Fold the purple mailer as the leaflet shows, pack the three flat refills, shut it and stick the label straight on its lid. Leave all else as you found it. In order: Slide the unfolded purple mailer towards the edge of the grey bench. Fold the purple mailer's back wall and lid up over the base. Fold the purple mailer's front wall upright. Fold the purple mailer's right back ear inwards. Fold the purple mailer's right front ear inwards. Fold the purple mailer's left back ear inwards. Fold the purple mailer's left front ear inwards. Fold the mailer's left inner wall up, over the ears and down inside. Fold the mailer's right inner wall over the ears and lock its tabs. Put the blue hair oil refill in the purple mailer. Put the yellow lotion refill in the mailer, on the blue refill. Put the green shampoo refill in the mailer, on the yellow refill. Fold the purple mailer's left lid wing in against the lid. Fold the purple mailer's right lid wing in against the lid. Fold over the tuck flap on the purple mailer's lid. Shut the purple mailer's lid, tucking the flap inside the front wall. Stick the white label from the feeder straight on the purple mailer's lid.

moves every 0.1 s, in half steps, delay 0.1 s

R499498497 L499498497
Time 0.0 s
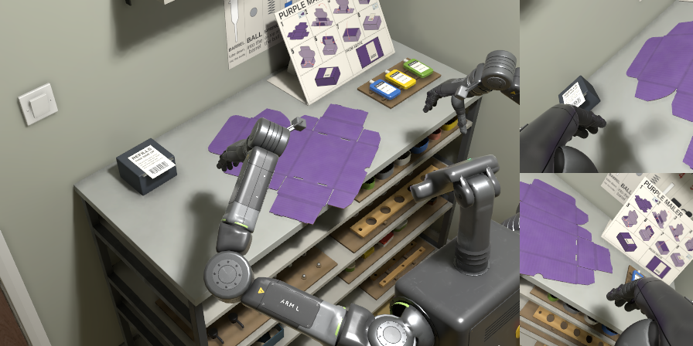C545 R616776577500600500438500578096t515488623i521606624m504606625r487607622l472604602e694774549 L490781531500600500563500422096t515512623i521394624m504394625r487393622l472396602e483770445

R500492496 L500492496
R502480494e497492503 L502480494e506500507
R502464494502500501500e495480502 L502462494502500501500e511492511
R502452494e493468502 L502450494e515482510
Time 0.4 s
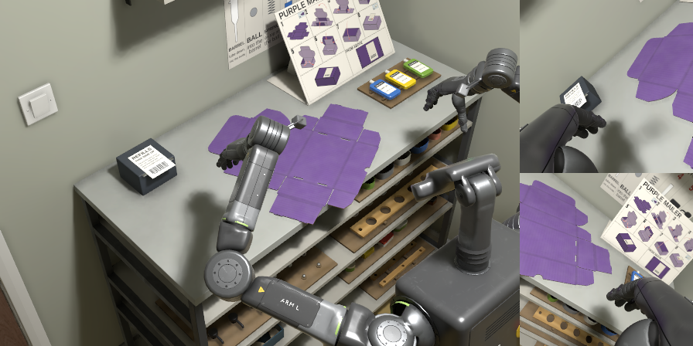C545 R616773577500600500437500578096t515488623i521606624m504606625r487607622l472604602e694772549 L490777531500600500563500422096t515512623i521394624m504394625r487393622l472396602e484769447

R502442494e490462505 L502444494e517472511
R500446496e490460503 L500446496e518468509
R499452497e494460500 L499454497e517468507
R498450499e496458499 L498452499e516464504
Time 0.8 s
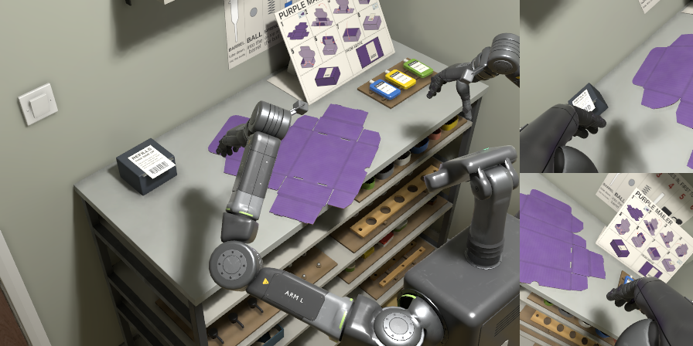C545 R616762576500600500438499578096t515488623i521606624m504606625r487607622l472604602e692764550 L491767531500600500563500422096t515512623i521394624m504394625r487393622l472396602e488763448

R499454497e496460499 L499456497e514464503
R499456497e496462499 L499458497e514468503
R499454497e496460499 L499456497e514466503
R499452497e496458499 L501454498e514464503
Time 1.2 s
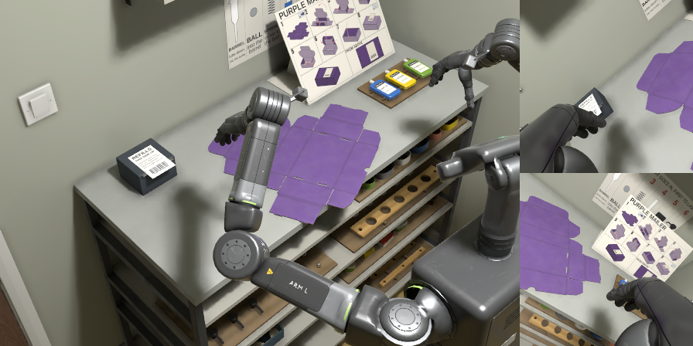C545 R616752576500600500438500578096t515488623i521606624m504606625r487607622l472604602e691755549 L491757531500600500563500422096t515512623i521394624m504394625r487393622l472396602e490755449

R499454497e496458499 L501456498e513464505
R499458497e496462499 L498458499e513468505
R498458499e494464500 L496460499e512470507
R498460499e494466500 L499462497e512472507
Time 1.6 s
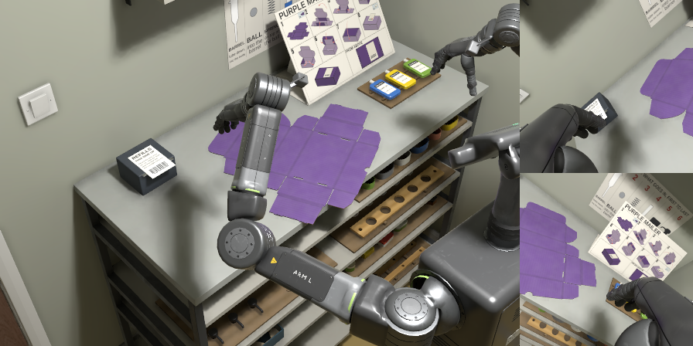C545 R616744577500600500438500578096t515488623i521606624m504606625r487607622l472604602e690747549 L490748531500600500563500422096t515512623i521394624m504394625r487393622l472396602e493748450

R497470497500500500500e499470497 L499474497e510482506
R497484497e498484499 L499486497500500500500e509494510
Le506508507
hold
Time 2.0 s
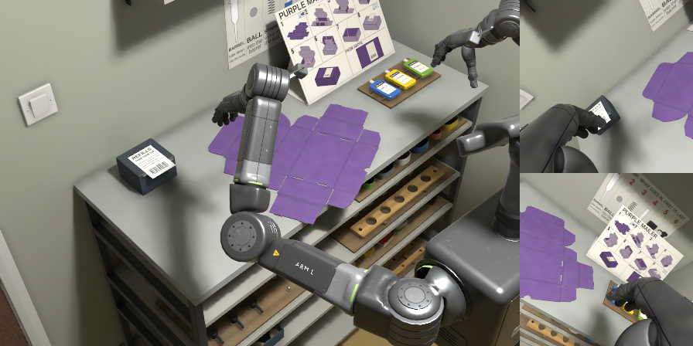C545 R616741577500600500437500578096t515488623i521606624m504606625r487607622l472604602e690744549 L490747531500600500563500422096t515512623i521394624m504394625r487393622l472396602e495747451

hold
hold
hold
R500496496
R494498493497500501500
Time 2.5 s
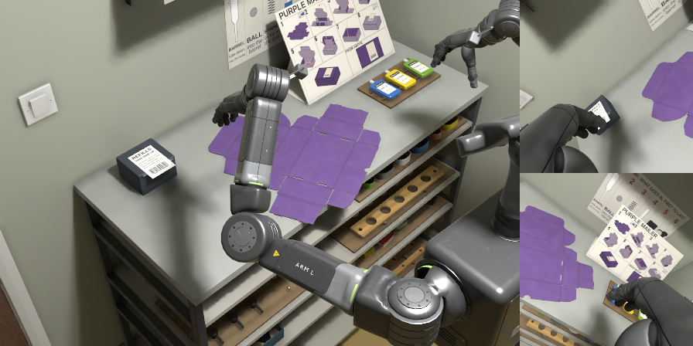C545 R616741577500600500438500578096t515488623i521606624m504606625r487607622l472604602e690743549 L490746531500600500563500422096t515512623i521394624m504394625r487393622l472396602e495747451

R488502493495502507500
R480504490491504512500
R473506487488504515500
R463506484485504518500
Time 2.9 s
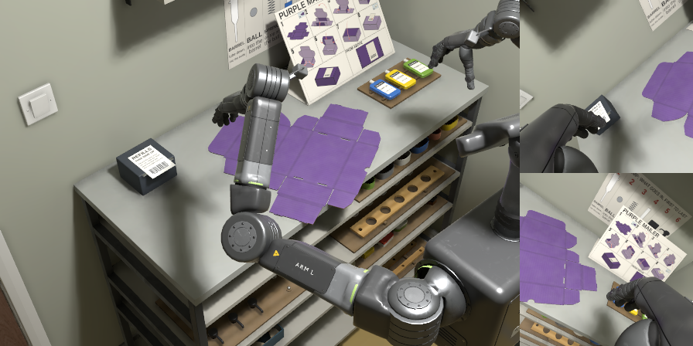C545 R613742576494600496439500579096t515488623i521606624m504606625r487607622l472604602e690744549 L490746531500600500563500422096t515512623i521394624m504394625r487393622l472396602e495747452

R456508481481506522500
R451510477475510527500
R446510473469512529500
R443508469464512531500e497510501
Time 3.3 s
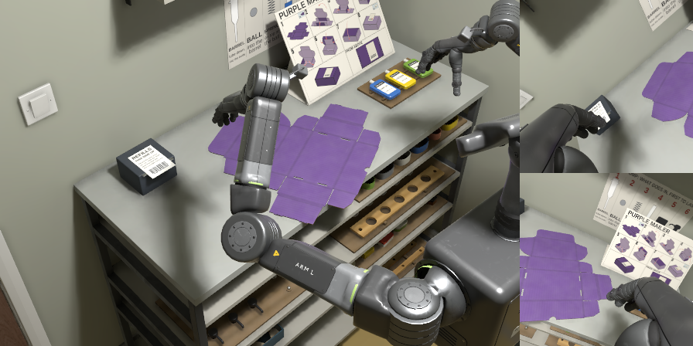C545 R601745571475595479444504583096t515488623i521606624m504606625r487607622l472604602e688747550 L490746531500600500563500422096t515512623i521394624m504394625r487393622l472396602e495747452

R440506466458514535500e505510498
R436502465451518537500e503512499
R435500462443520536500e495518502
R435494462436522537500e497518501
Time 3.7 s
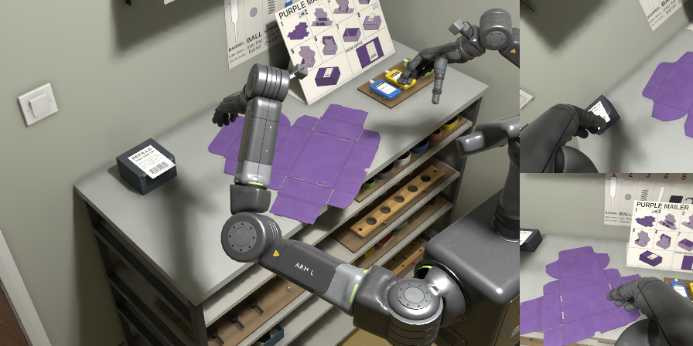C545 R588745563450574455451519585096t515488623i521606624m504606625r487607622l472604602e688749550 L490746531500600500563500422096t515512623i521394624m504394625r487393622l472396602e495747452

R439492464430524537500e498520499
R442486467422526536500e498520499
R444482474413526535500e498520499
R449480482406528532500
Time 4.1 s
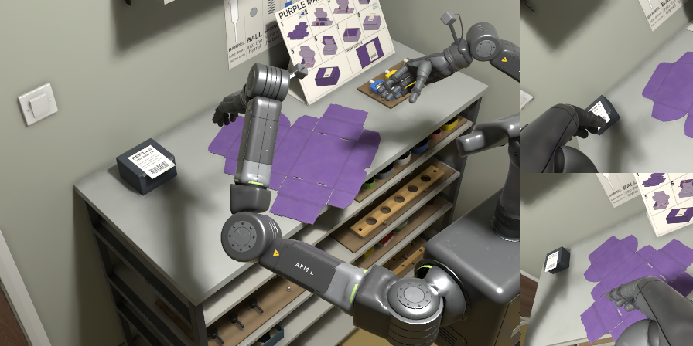C545 R576742557429535438456547577096t515488623i521606624m504606625r487607622l472604602e688753550 L490746531500600500563500422096t515512623i521394624m504394625r487393622l472396602e495747452

R455478493400530530500
R462480504392530529500
R468484516387528527500
R474490529381528525500
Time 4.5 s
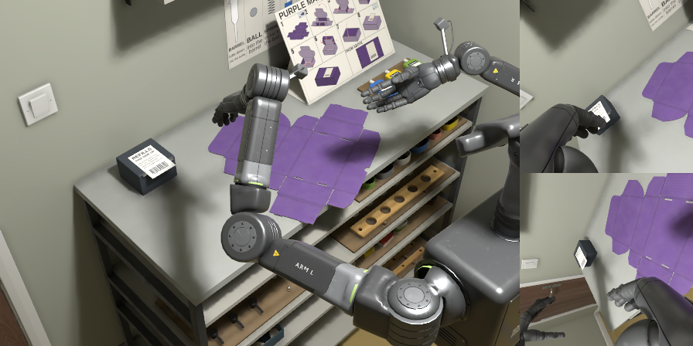C545 R566735558416468456453583530096t515488623i521606624m504606625r487607622l472604602e688759550 L490746531500600500563500422096t515512623i521394624m504394625r487393622l472396602e495747452

R481494538377526523500
R487498544372524525500
R495496547369522529500
R501488548365518533500
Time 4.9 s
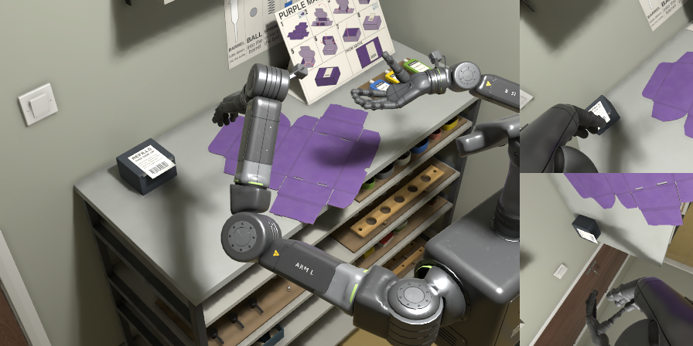C545 R563733570422440516438571465096t515488623i521606624m504606625r487607622l472604602e688763549 L490746531500600500563500422096t515512623i521394624m504394625r487393622l472396602e495747452

R506478545366514540500
R508474540371514546500
R510478534379514547500
R511490528391514544500
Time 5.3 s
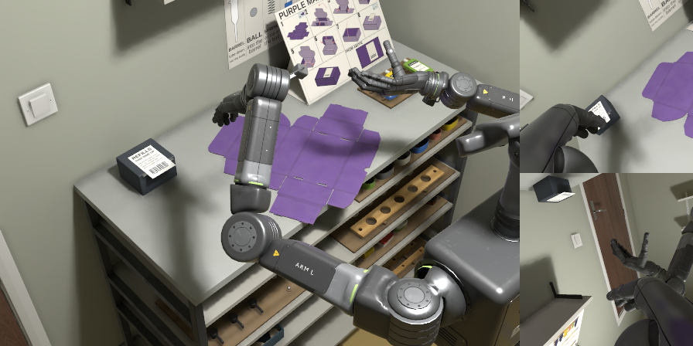C545 R565731580440457567423509437096t515488623i521606624m504606625r487607622l472604602e686767549 L490746531500600500563500422096t515512623i521394624m504394625r487393622l472396602e495747452

R510508523399514538500
R510528519402516533500e481514505
R509544510406516526500e481508505
R510556502410516523500e479510505
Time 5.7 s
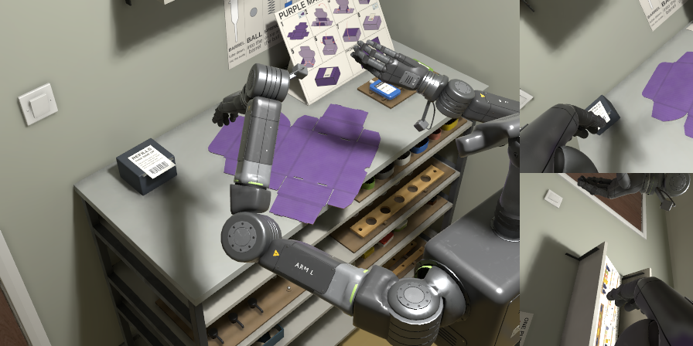C545 R568737587456508589423445467096t515488623i521606624m504606625r487607622l472604602e683770549 L490746531500600500563500422096t515512623i521394624m504394625r487393622l472396602e495747452

R510566491412518517500
R510572480416518512500
R512574470422518506500
R514576463426518502500
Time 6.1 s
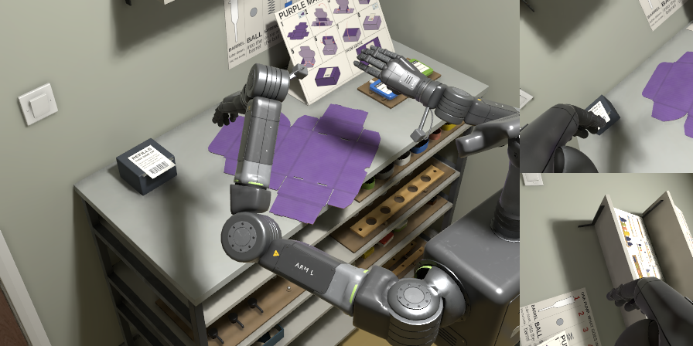C545 R570754583463555575429431515096t515488623i521606624m504606625r487607622l472604602e679773550 L490746531500600500563500422096t515512623i521394624m504394625r487393622l472396602e495747452

R517572455432518499500
R520568450438518495500e486506503
R523564447445518492500e488504504
R525556447452516490500
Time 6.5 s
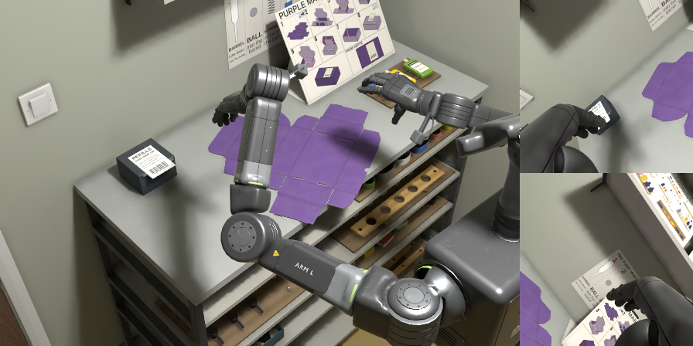C545 R575770573472583548432448551096t515488623i521606624m504606625r487607622l472604602e676775550 L490746531500600500563500422096t515512623i521394624m504394625r487393622l472396602e495747452

R527550448457516490500
R525542452462514487500
R524536456468512488500
R522528459472510489500
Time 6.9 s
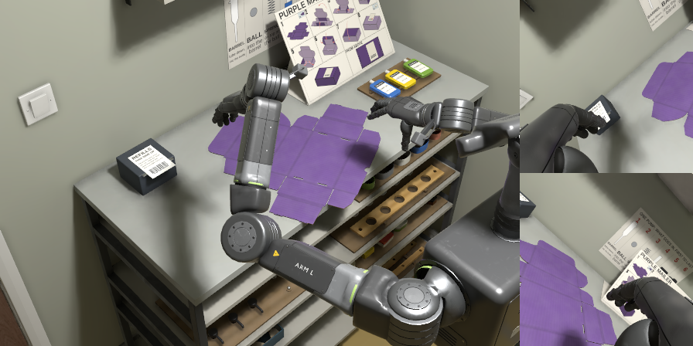C545 R580780563482595525435469569096t515488623i521606624m504606625r487607622l472604602e674776551 L490746531500600500563500422096t515512623i521394624m504394625r487393622l472396602e495747452

R523524464476510489500
R520518471482508491500
R516512476488506493500
R511508483491504495500
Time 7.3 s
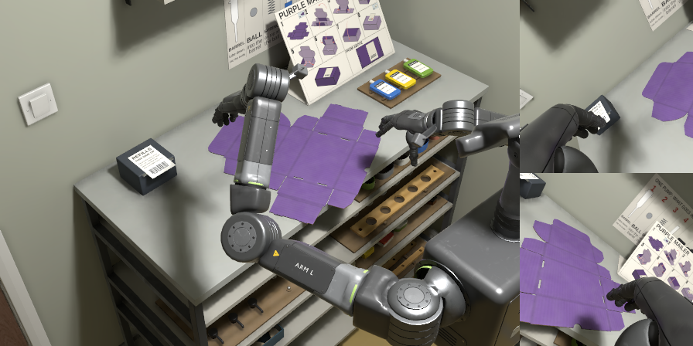C545 R584785556489599513438483576096t515488623i521606624m504606625r487607622l472604602e673777551 L490746531500600500563500422096t515512623i521394624m504394625r487393622l472396602e495747452

R506504490495502496500
R502500494 L499498497
hold
hold
